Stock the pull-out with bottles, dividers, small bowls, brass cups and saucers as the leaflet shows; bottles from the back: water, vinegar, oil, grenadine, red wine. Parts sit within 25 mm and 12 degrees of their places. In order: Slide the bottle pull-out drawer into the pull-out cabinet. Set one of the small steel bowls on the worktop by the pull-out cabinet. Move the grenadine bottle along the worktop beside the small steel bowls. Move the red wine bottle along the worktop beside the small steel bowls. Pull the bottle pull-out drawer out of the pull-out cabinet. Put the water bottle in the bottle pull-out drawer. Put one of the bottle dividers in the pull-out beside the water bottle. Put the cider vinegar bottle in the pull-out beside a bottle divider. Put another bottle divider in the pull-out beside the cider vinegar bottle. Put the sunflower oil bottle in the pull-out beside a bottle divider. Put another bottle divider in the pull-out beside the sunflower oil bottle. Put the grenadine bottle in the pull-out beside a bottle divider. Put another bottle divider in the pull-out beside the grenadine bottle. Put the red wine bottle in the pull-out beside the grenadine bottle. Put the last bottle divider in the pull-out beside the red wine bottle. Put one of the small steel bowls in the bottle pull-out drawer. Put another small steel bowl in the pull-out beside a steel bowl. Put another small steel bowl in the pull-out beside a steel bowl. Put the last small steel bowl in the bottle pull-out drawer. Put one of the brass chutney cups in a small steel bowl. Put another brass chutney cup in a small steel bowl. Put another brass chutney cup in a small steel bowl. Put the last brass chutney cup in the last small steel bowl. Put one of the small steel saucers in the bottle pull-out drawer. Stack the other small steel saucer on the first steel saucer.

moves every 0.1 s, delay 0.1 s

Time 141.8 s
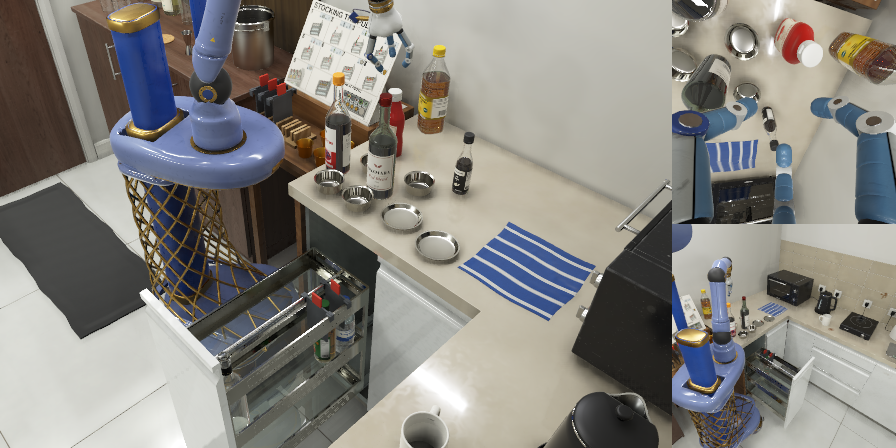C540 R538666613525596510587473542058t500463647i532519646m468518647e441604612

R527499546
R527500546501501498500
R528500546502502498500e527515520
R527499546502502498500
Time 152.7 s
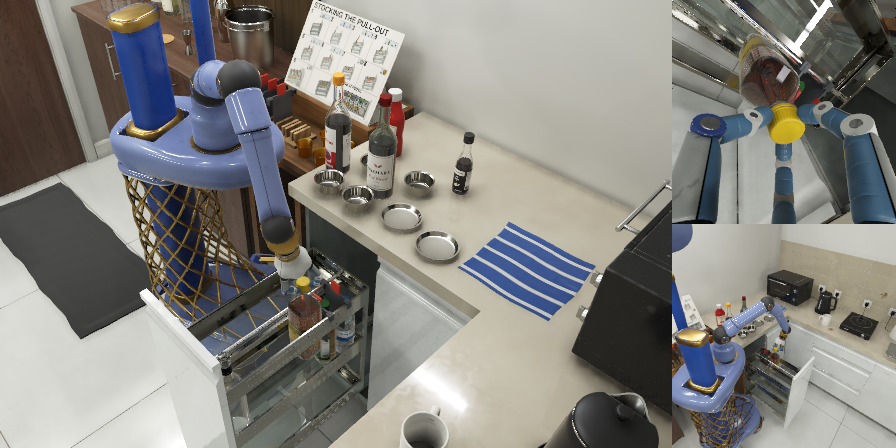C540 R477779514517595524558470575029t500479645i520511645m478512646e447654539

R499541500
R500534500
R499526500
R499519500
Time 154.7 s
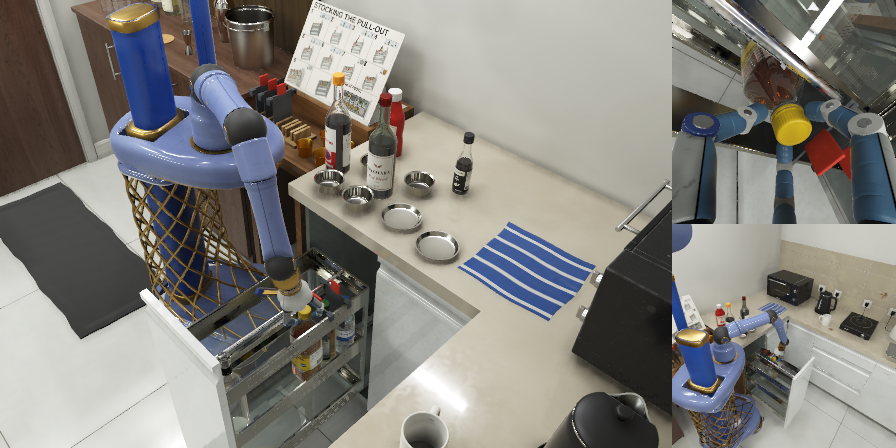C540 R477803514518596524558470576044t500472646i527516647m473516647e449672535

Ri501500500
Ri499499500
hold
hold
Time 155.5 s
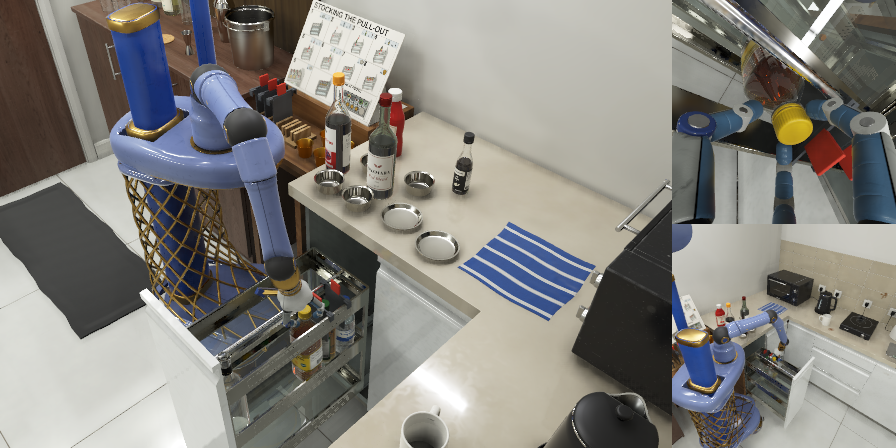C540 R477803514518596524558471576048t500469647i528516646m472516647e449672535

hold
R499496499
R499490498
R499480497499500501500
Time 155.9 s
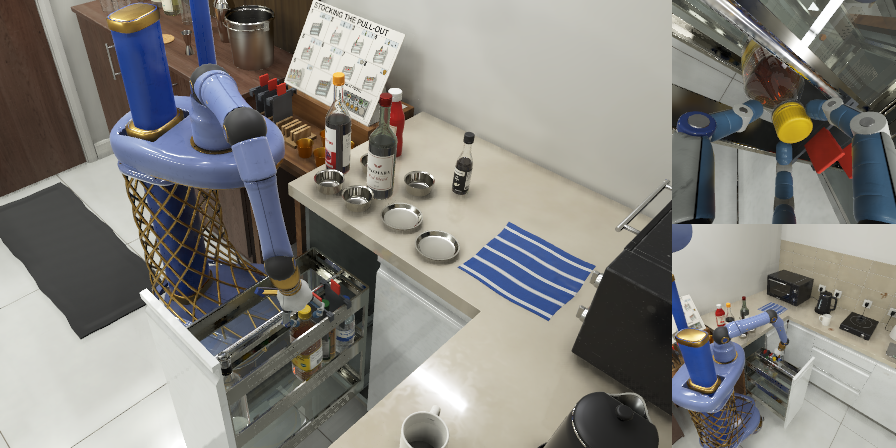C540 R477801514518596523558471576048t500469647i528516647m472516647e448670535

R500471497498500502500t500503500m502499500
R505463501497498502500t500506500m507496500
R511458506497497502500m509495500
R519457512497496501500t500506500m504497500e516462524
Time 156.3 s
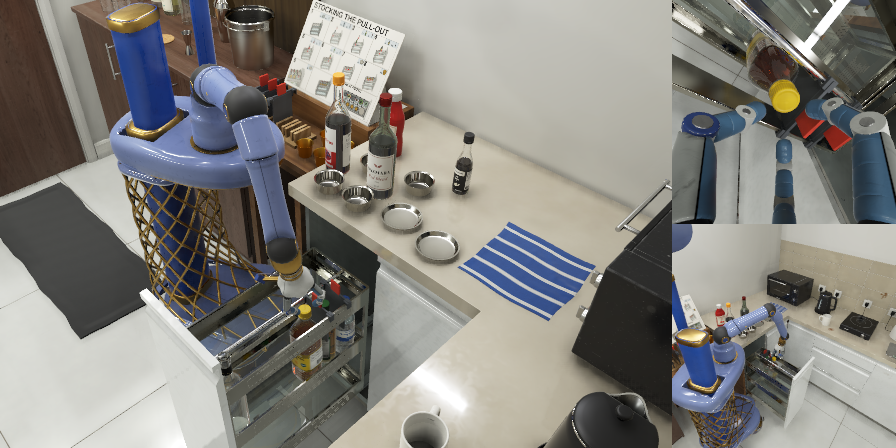C540 R478788514515597520558475578042t500473647i528516647m476514647e450660538

R524457518498494501500t500501500i499500500m501499500
R527457520498494501500t500508497i489494497m509495496
R528457520499494500500t500502500i498499500m502499500
R529457520499494500500i497498501
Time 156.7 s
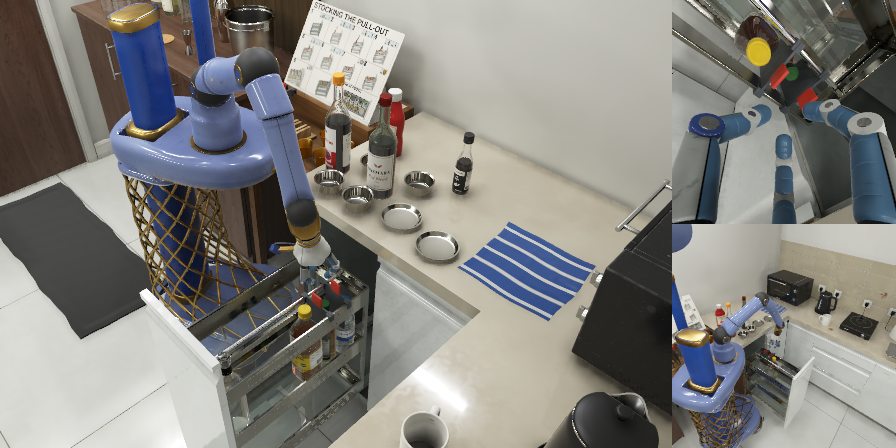C540 R489769521513598517552479583028t500479645i523513645m483510645e456643549

R528458521499494500500i498499501
R528458521499494500500
R528458520499494500500t500504498i496497498m504497498
R528457520499494500500t500500499i498499500m499500500
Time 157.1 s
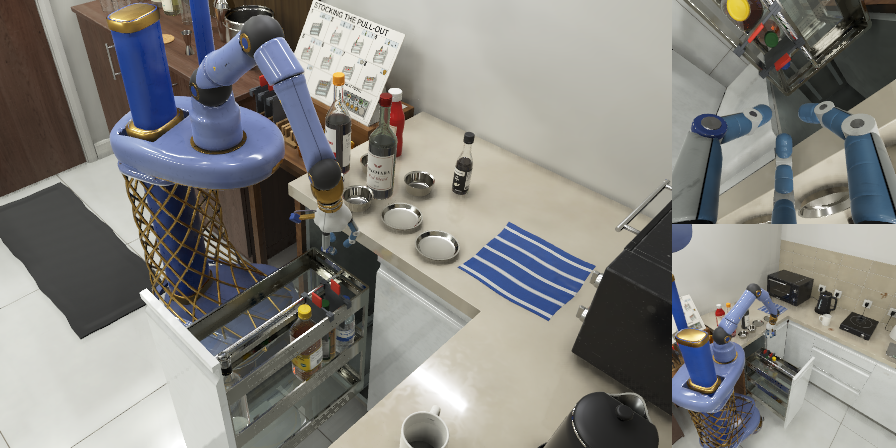C540 R503748531512598515543481588027t500479646i520512646m482510646e459629565

R528457521499494500500t500499500m499501500
R528458521499494500500t500498501
R528458520499494500500
R528458520499494500500e502489523
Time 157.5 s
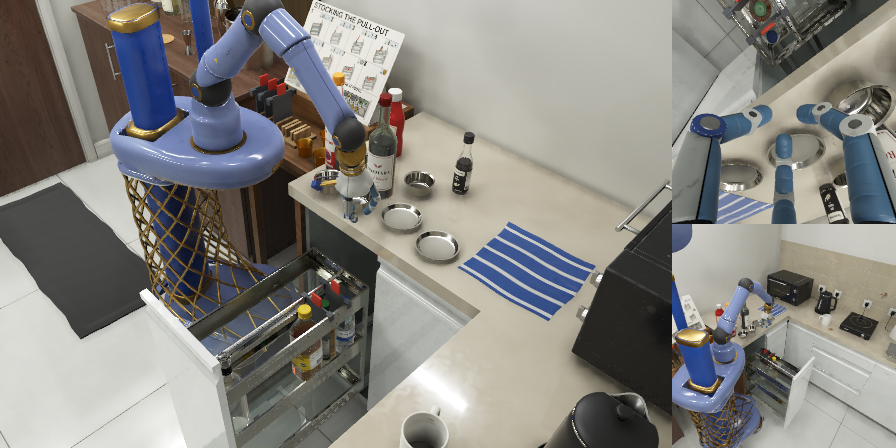C540 R515729540510599513535484592028t500478646i519511646m481511646e459621576

R528457521499494500500
R528457521499494500500
R528458520499493500500
R528458520499494500500
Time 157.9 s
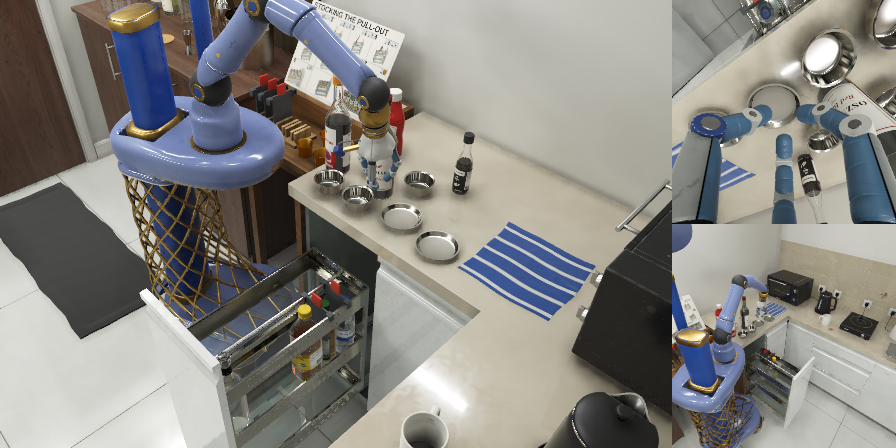C540 R528710549509599512526486595028t500478646i519511646m481511646e460618584

R528458520498494500500
R528458520498494500500
R528458521499494500500
R528459521499494500500
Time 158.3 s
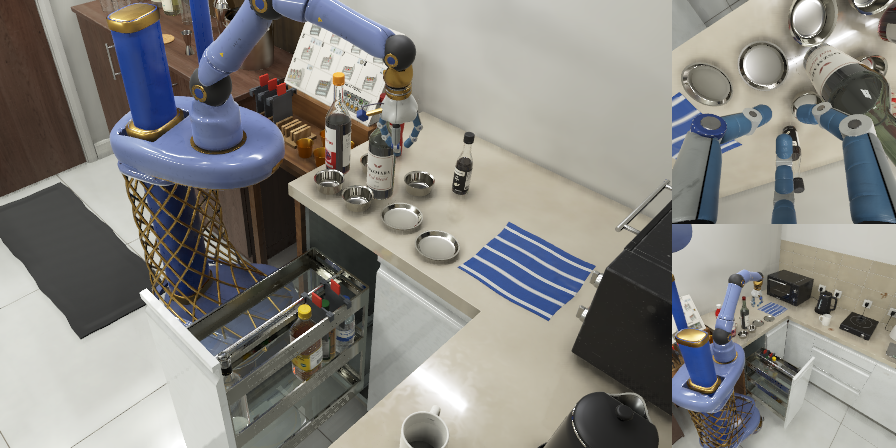C540 R540691558508599510518489598028t500478646i519511646m481511646e464619588

R526460521499493501500
R521465526499492501500
R515472532498490501500
R506480541497487501500
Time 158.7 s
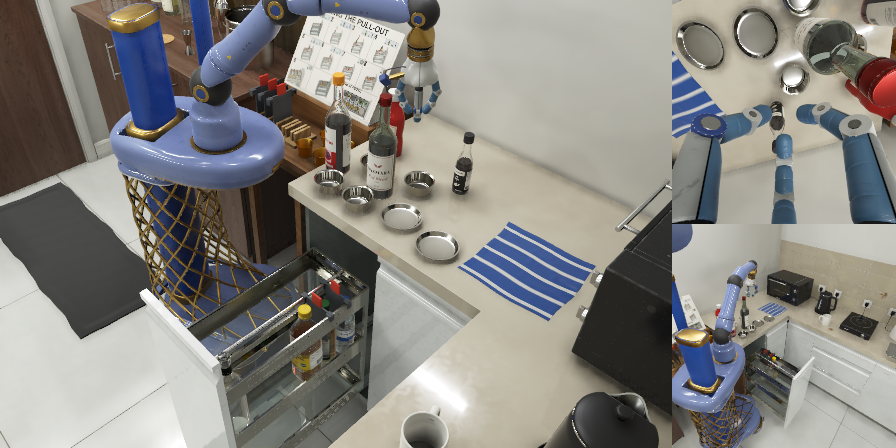C540 R549676567506600508508492599028t500478646i519511646m481511646e469622590

R498487547496485501500
R492492551496484502500
R487495551496484502500
R482500548497485502500
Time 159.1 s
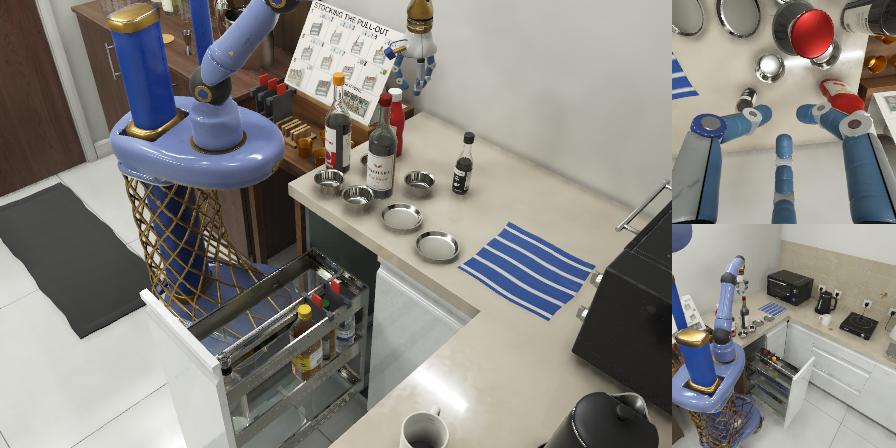C540 R548671588502600503485498599028t500478646i519511646m481511646e468619599

R477505546498488502500
R471510542499491501500
R466514539500493500500
R463515537501494500500
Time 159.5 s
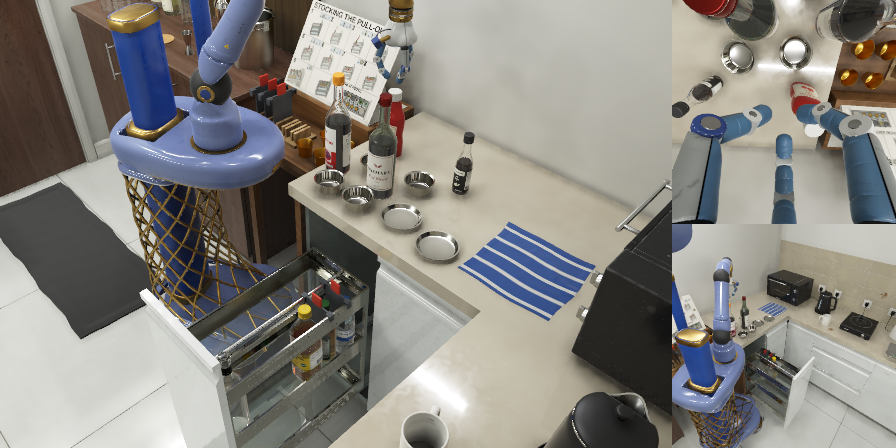C540 R537674608501600500469501595028t500478646i519511646m481511646e457611607

R463515537501494501500
R464516537500494501500
R464516537500494501500
R463516537500495501500
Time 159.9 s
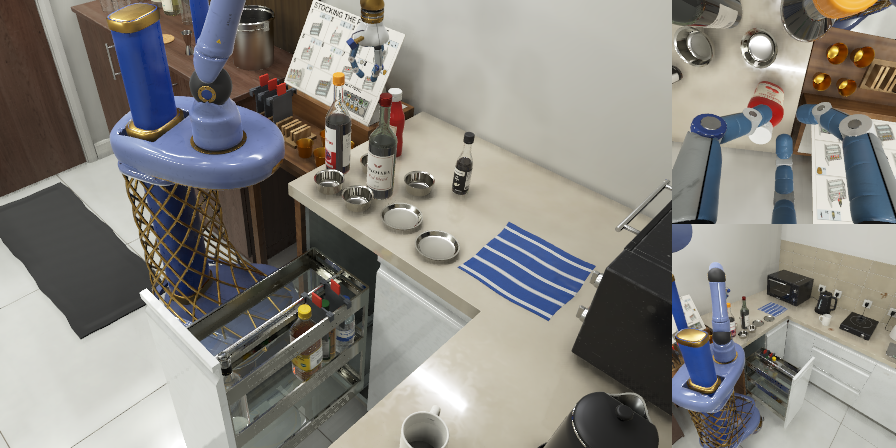C540 R521682624501600500460501592028t500478646i519511646m481511646e443604612

R463516537501495501500
R463516537501494501500
R464516537500494501500
R464516537500494501500
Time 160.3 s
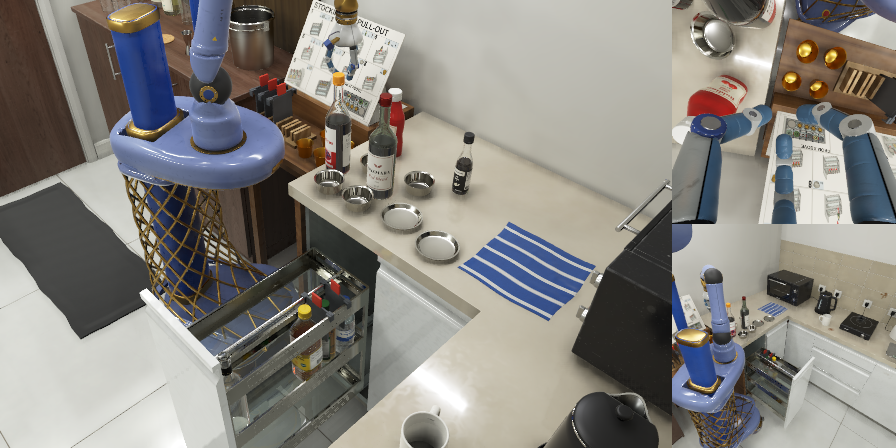C540 R505689641500600500452500588028t500478646i519511646m481511646e433602615

R463516537500494500500
R463516536501494500500
R463517536501494501500
R464517537500494501500
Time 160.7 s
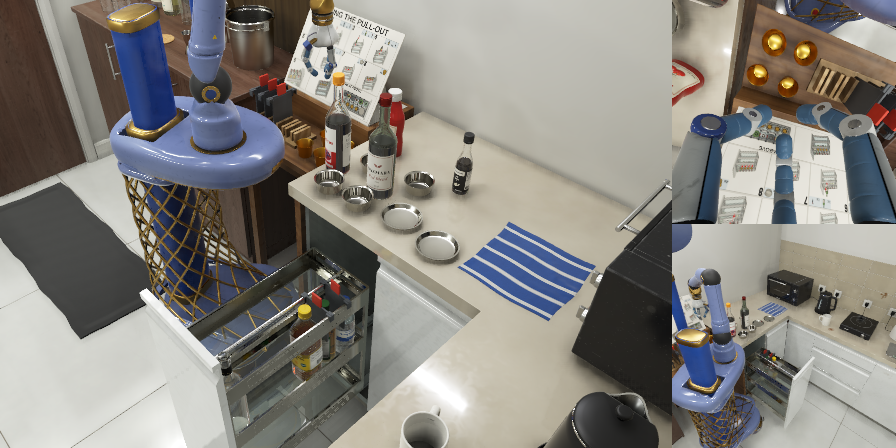C540 R487698660501600500443501582028t500478646i519511646m481511646e427601618

R464516537500494501500
R463516537501494501500
R463517537501495500500
R464517537501495500500
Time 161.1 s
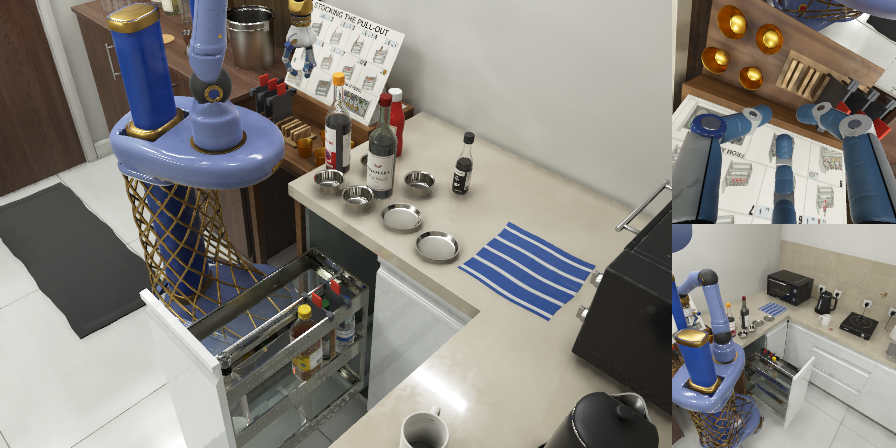C540 R473704674501600499437501578028t500478646i519511646m481511646e428601620

R464517536501494501500
R468517532501495501500
R474518527501496501500e511506519
R483516518501497501500
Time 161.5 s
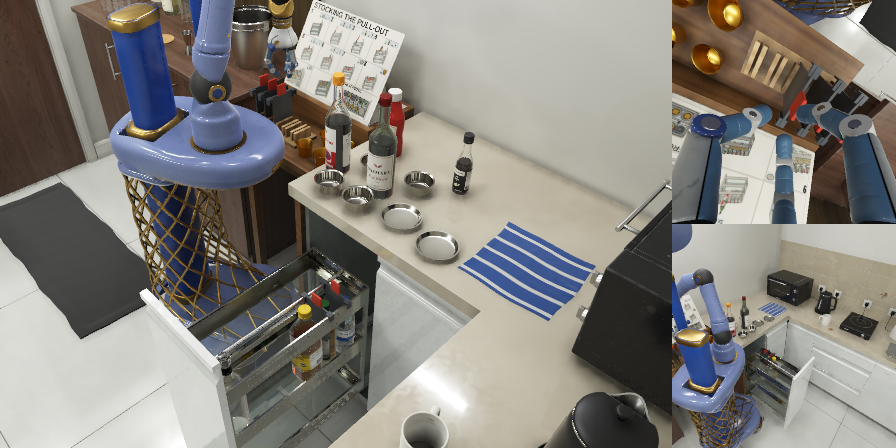C540 R459712689500600499431501573028t500478646i519511646m481511646e433603627

R490513511501498500500
R496507504
R499502501
hold
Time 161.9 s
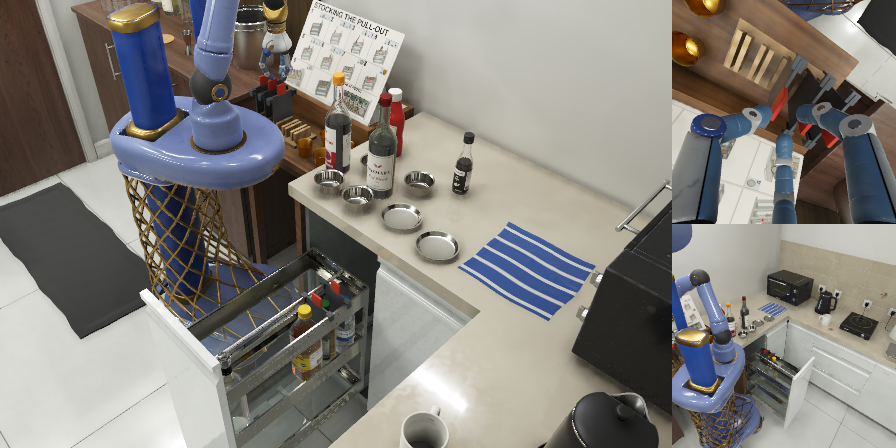C540 R455717694500600500430500571028t500478646i519511646m481511646e436605632

hold
R501503499
R502508499
R502514499
R502518499t500502500i498499500m501499500
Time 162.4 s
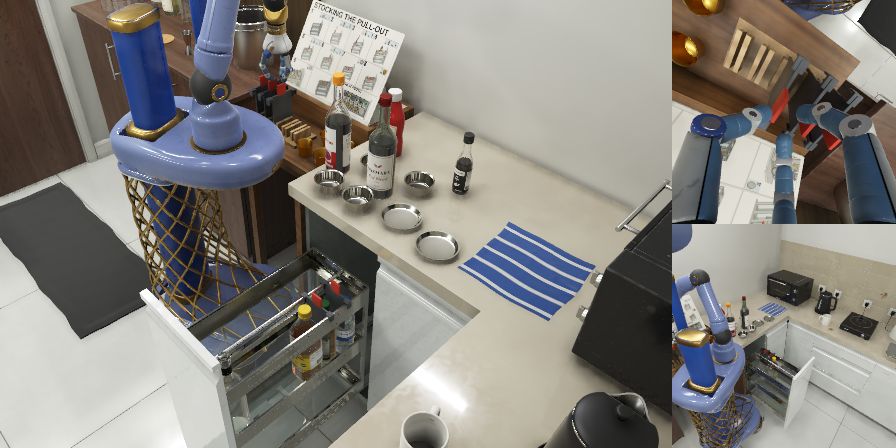C540 R455719694500600500430500571028t500478646i519511646m481511646e437605633

R502517499t500505500i496498500m503498500
R500513499i496498500
R500507500t500505500i496498500m503498500
Rt500505500i496497500m504498500
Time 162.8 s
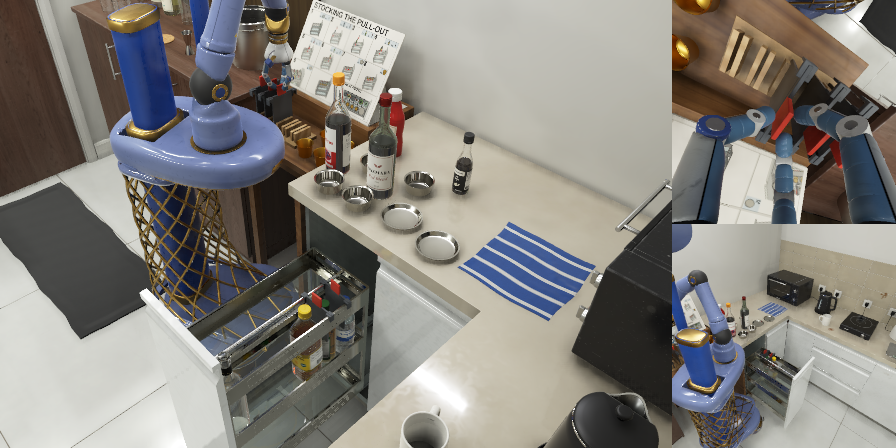C540 R456726693500600500429500571021t500482646i516510646m483510646e441607636

Rt500505500i496497500
Rt500505500i496497500m504498500
Rt500505500i496497500m504498500
Rt500499500i495497500m504498500
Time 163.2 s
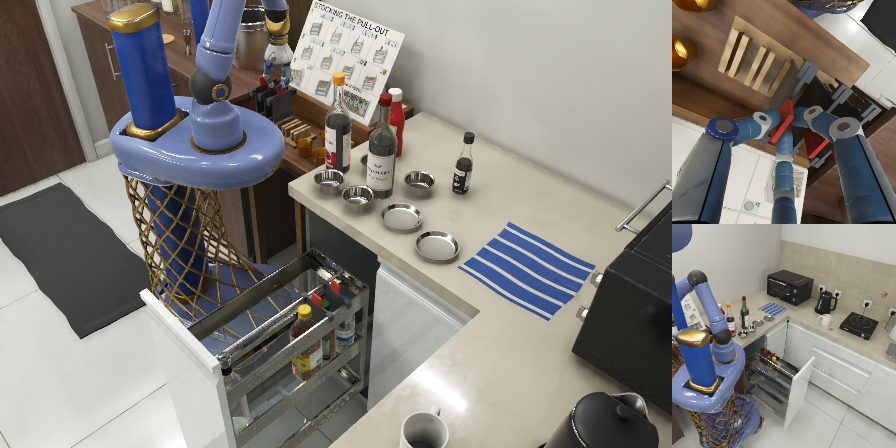C540 R456726693500600500429500571012t500488647i512507647m487508646e441608636

Ri494496499m499500500
Rt500499499i494496499
R500499500t500502499m500499500
R500495500t500507497i493495496m507495497
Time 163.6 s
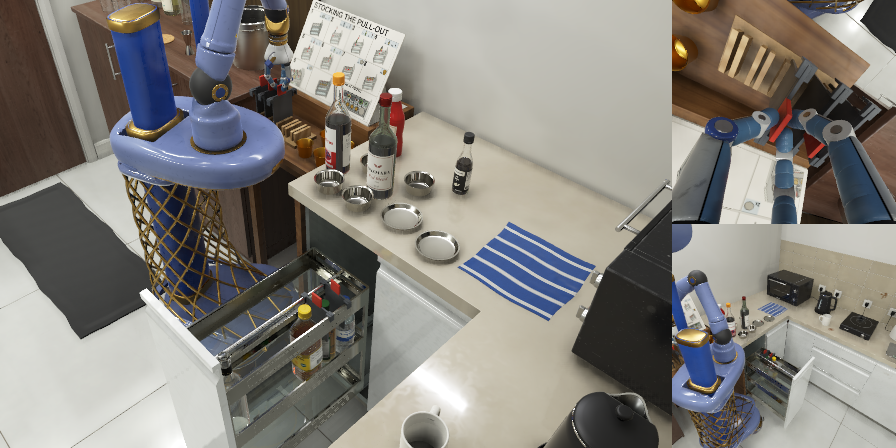C540 R456726693500600500429500571009t500486647i508505647m488507647e441608636

R500489500t500512495i488492491m514492493
R501479499t500515493i485490488m516491490
R502469497m512492492
R506462494500501500500i487489490m513492491
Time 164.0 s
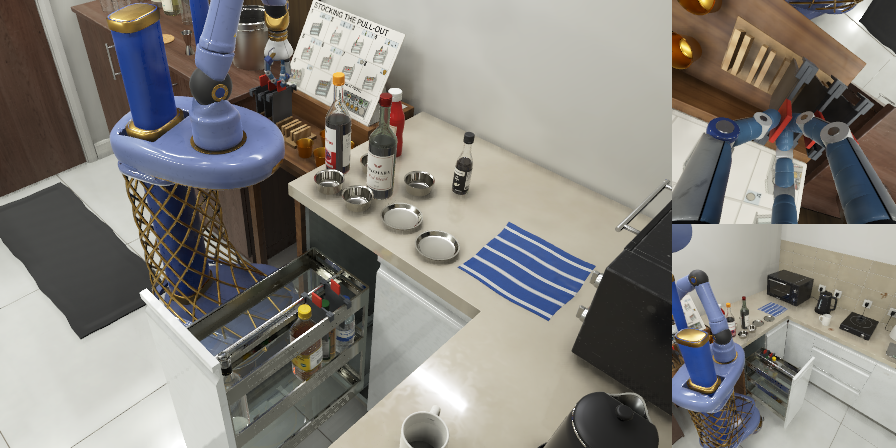C540 R456721693500600501430500571002t500488647i505505646m493505645e439606634

R512458489499503500500
R518457483499504501500i488489491m513492492
R523458478500505501500
R526458475500506500500
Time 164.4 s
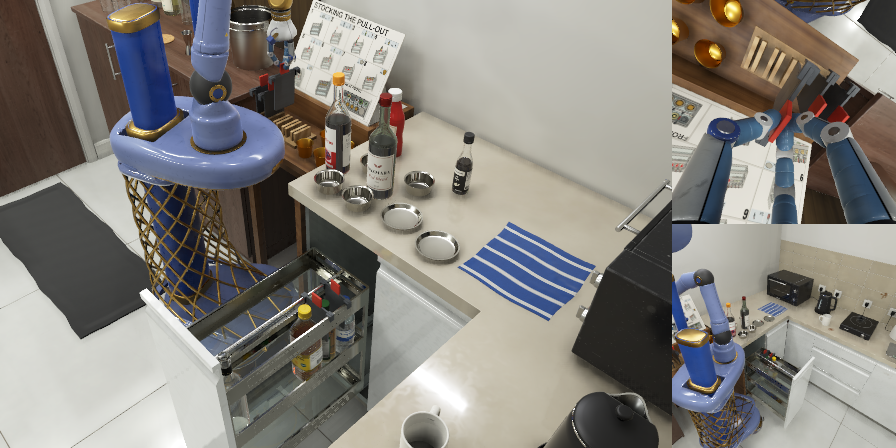C540 R462701687500600501433500574002t500488647i505505646m493505645e426601622

R526458474499506500500
R527458474499506500500
R528458474499506500500
R527459474499506500500
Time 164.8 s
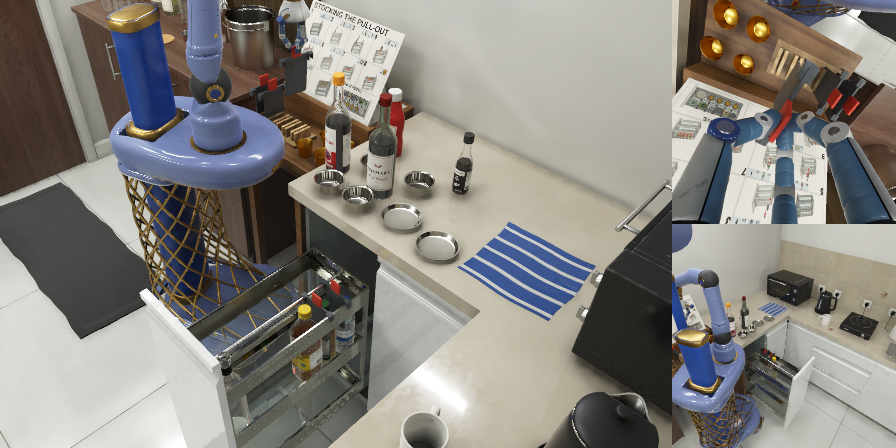C540 R472685677500600501439499579002t500488647i505505646m493505645e420600618

R527459474499506500500
R528458474499507500500
R528458473499507500500
R527458473499506500500
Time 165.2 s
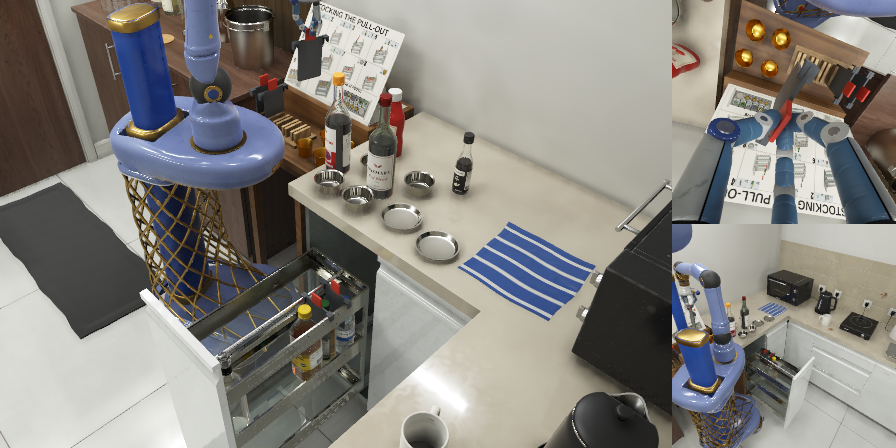C540 R484664664500600501448500586002t500488647i505505646m493505645e419600616

R527459474499506500500t500514492i488489491
R528459474499506500500
R527460473500507500500
R524464469500508500500t500513493i486490490
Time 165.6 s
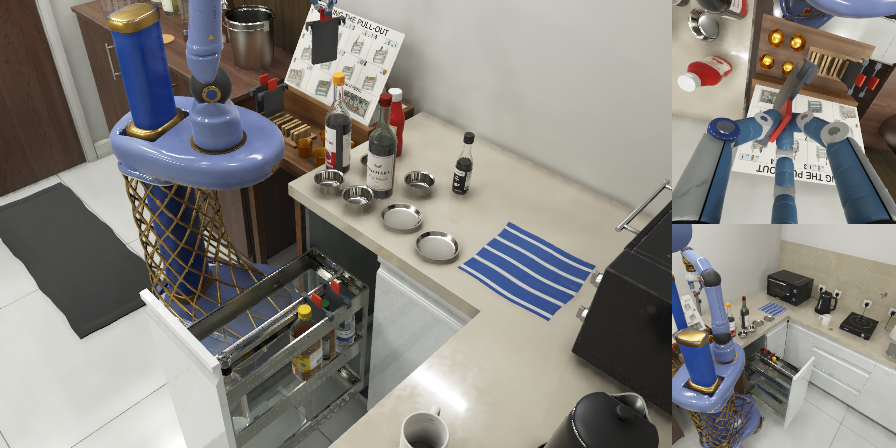C540 R494648654500600500455500589001t500488647i505505646m493505645e424600616

R520469463499508500500
R513477457499510500500
R507484451499512500500
R503488447499513500500
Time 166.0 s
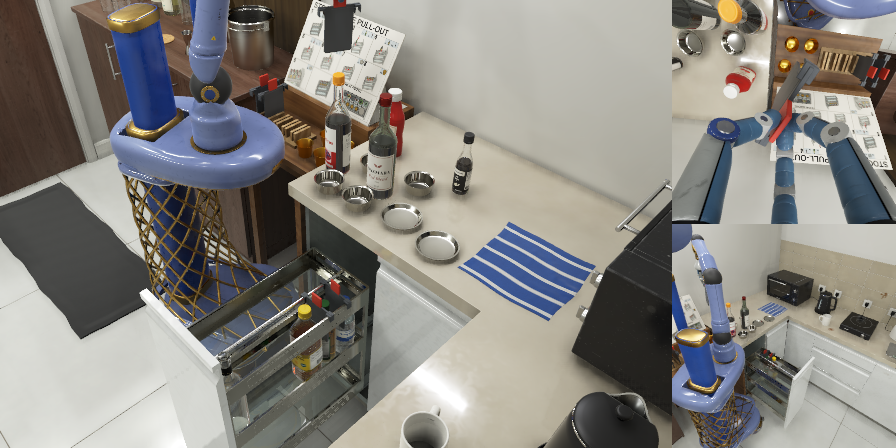C540 R502634638500600501467499594002t500488646i505505646m493505645e430601615

R502491445499513500500
R501492444499513500500
R500493445499513500500
R499498447499513500500
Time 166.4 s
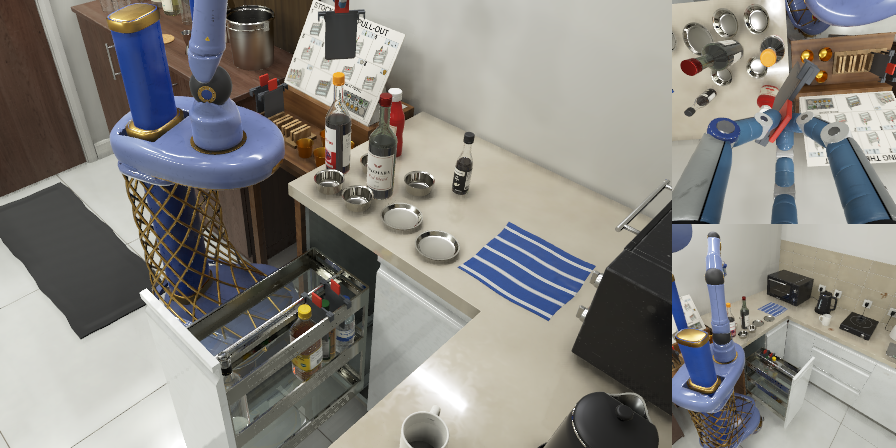C540 R502630615500600501486499599002t500488646i505505646m493505645e429601612

R498506451499512500500
R496518457499511500500
R493529462499510500500
R491537466499508500500
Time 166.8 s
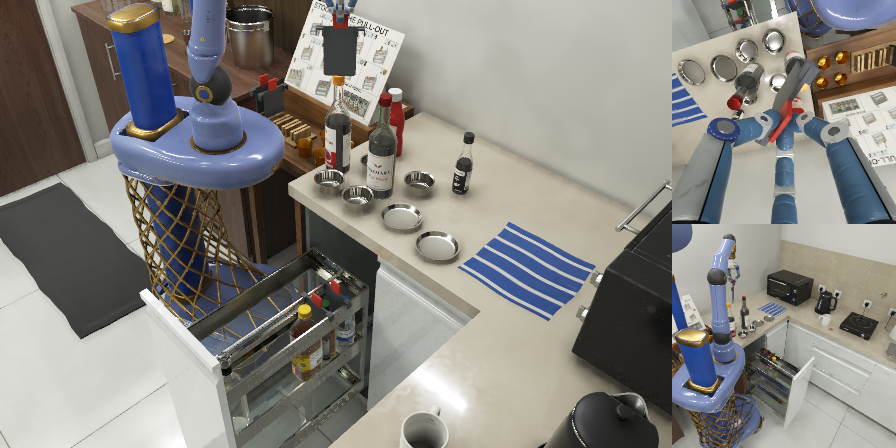C540 R501633593500600501505499600002t500488646i505505646m493505645e428601609

R490542468499508500500
R490544469499508500500
R490545470499507500500
R490545470499507500500
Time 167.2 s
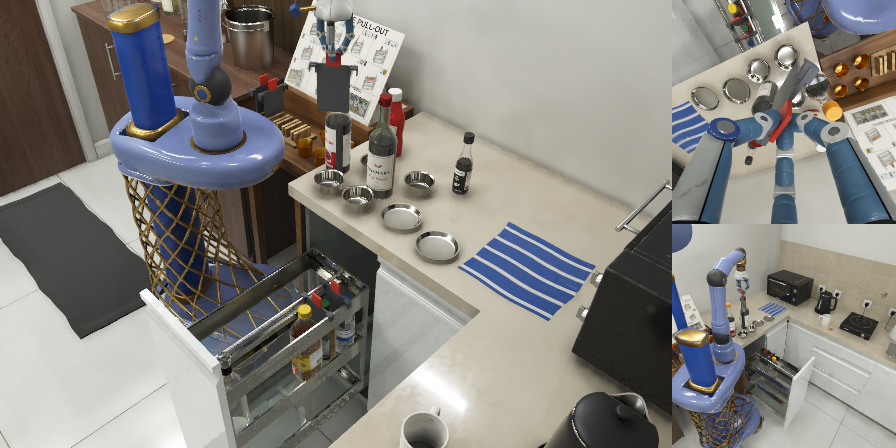C540 R497651579500600500517500599002t500488647i505505646m493505645e423600609

R489544470499508500500
R489544470500508500500
R490545470500508500500
R490545469499508500500
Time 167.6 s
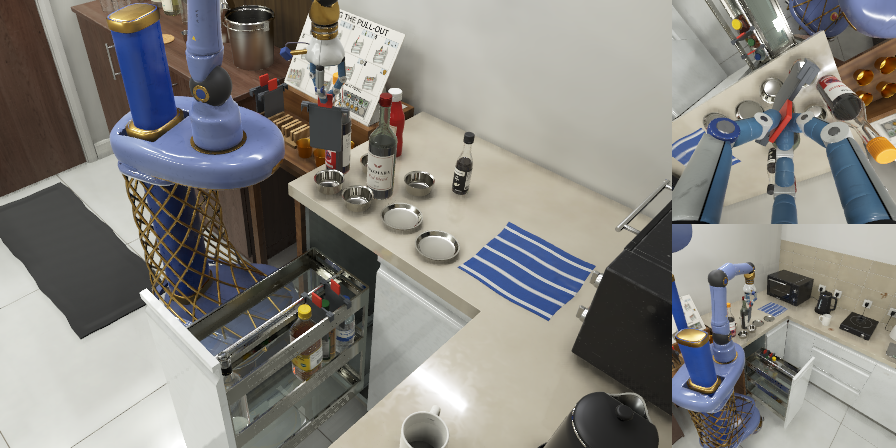C540 R491673564500600501530499596002t500488647i505505646m493505645e425601606

R490545470499507500500
R489545470499507499500
R490545469499508499500
R490544469499508500500
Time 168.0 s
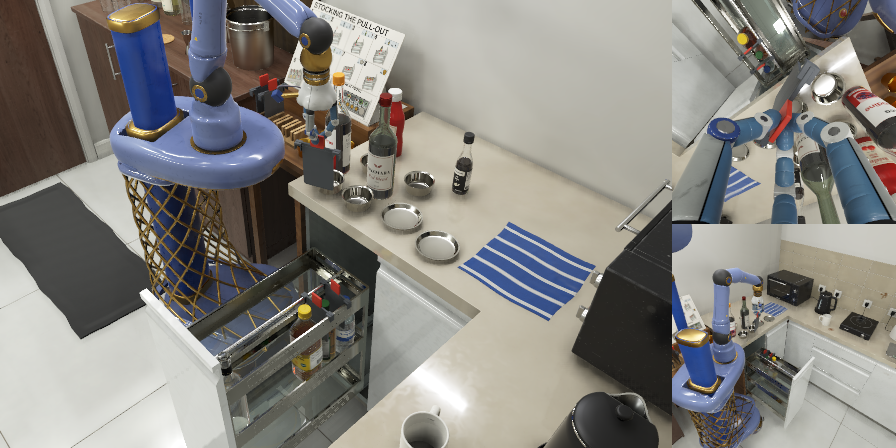C540 R487691552500600501539499592002t500488646i505505646m493505645e430602602

R490545469499508500500
R490545470499508500500e527511480
R490545470499507500500e528514478
R490545470498507500500
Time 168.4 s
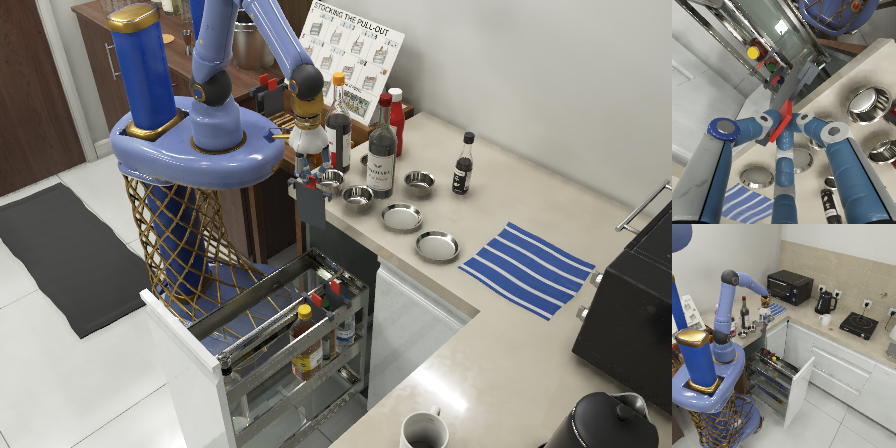C540 R482711539500600501550499587002t500488646i505505646m493505645e441606593

R490545469498508500500
R490545469499508499500
R490546469499508499500
R490546470499507500500
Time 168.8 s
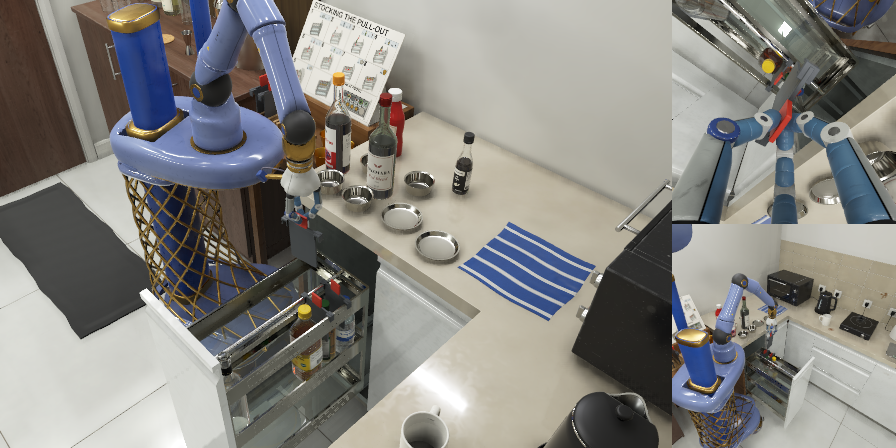C540 R477731526500600501559499580002t500488646i505505646m493505645e451614580

R491545470499507500500
R492542473499507499500
R493539477499506499500
R495531484499504499500e507524480
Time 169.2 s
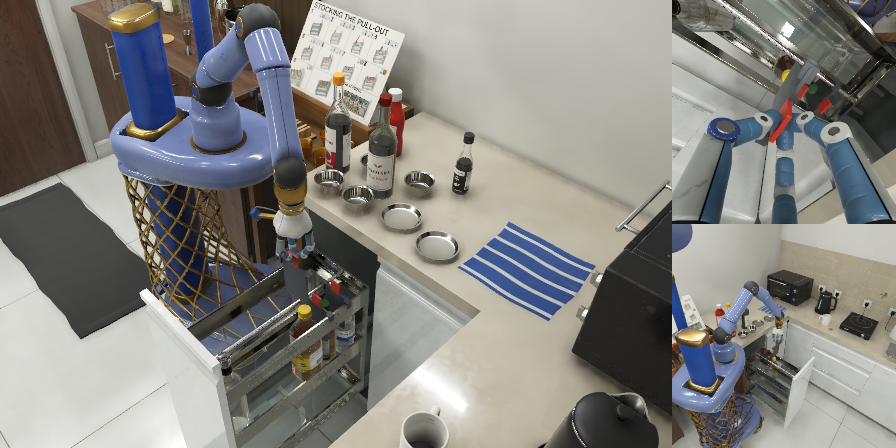C540 R473751513500600501568500573002t500488646i505505646m493505645e457628564

R498522491e506517488
R500511496499501500500e503508494
hold
hold
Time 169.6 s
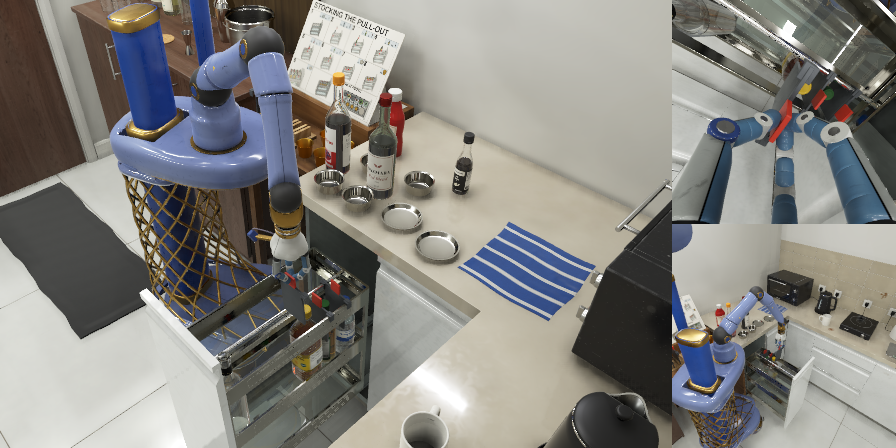C540 R471761508500600500571500571002t500488646i505505646m493505645e459635557

hold
R499504500
R498510500
R498521500500499500500
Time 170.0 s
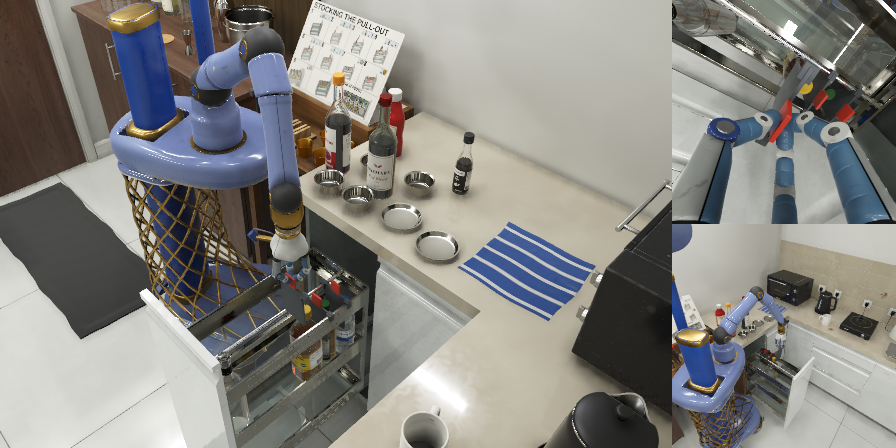C540 R471762508500600500571500571002t500488646i505505646m493505645e459637556

R498531500
R499537500
R500539501500500500500
R501539502
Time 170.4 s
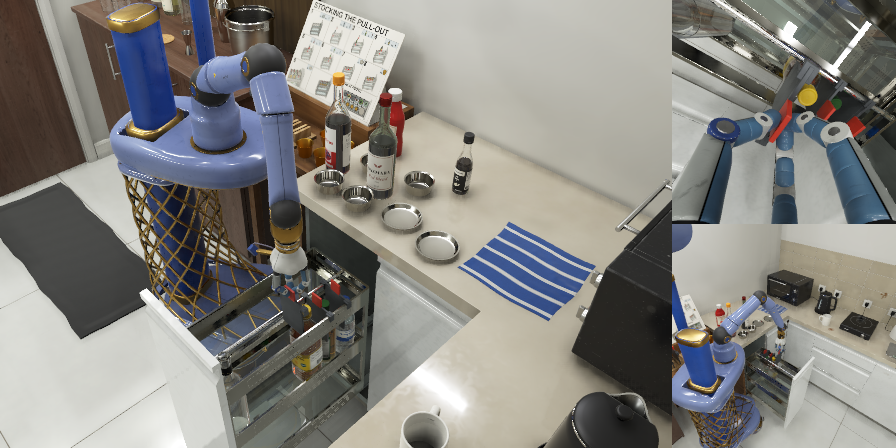C540 R470777508500600500570500571002t500488646i505505646m493505645e461648550

R503537503
R502531503
R502525502
R501519501
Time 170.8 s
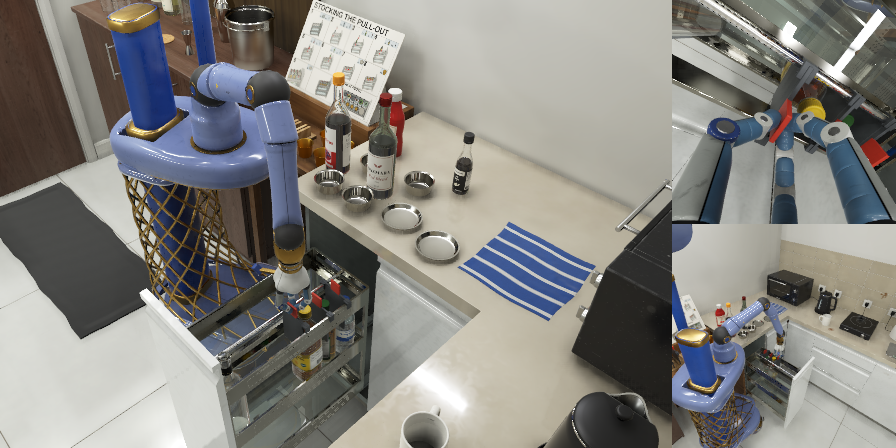C540 R471790509499600501570500571002t500488646i505505646m493505645e462657546

R500514501e503512498
R500507501i487489490
R500502500
hold
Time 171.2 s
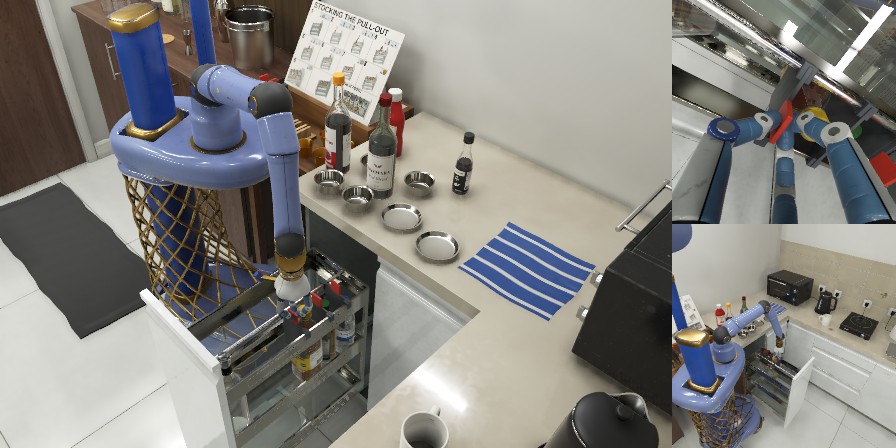C540 R471796509500600500570500571001t500489646i505505646m493505645e463662545

hold
Rt500507497i493494495m506496496
Rt500501500i499500500m501500500
Rt500499500i501500500m499500500
Rt500498500i501500500m499500500
Rt500498499i502500499m498500499
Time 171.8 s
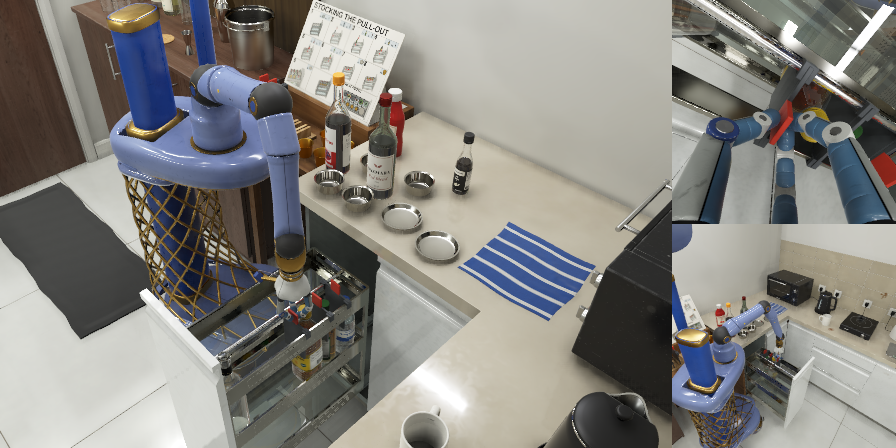C540 R471797509500600500570500571005t500487647i506506647m492506645e463662545

Rt500498499i502501499m498501499
Rt500496500i504502500m498501500
Rt500498500
Ri503501500m498501500
